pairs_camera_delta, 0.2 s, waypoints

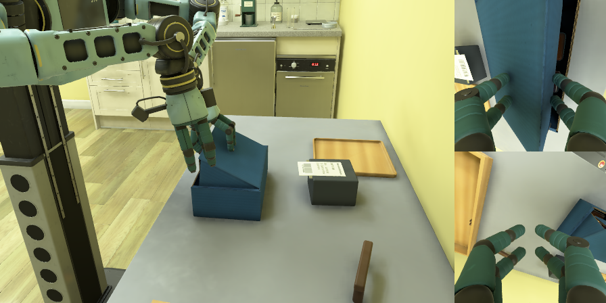R -50 14 700, 21 90 39, -24 -34 91, 13, tips 19 -14 131, 19 14 131, -19 15 131, -19 -15 131. L -21 -9 999, 41 85 33, -89 30 34, 56, tips 18 37 131, 19 -35 131, -19 -35 131, -19 38 131. Base. Camera 549, -3 -90 -43

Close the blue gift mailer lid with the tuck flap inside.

R: position x=+0 y=+0 z=+0 rotation rx=-0.1 ry=-0.1 rz=+0.4 thumb thumb_x=+0 thumb_y=-1 thumb_z=+0 index index_x=+0 index_y=+0 index_z=+0 middle middle_x=+0 middle_y=+1 middle_z=+0 ring ring_x=+0 ring_y=-1 ring_z=-1 | L: position x=-8 y=+9 z=+7 rotation rx=+2.7 ry=-6.0 rz=+13.2 grip=-3 thumb thumb_x=+0 thumb_y=-1 thumb_z=+0 index index_x=+0 index_y=+1 index_z=+1 middle middle_x=+0 middle_y=+0 middle_z=+0 ring ring_x=+0 ring_y=-4 ring_z=+0 | base forward=+0 left=+0 turn_left=+0.0
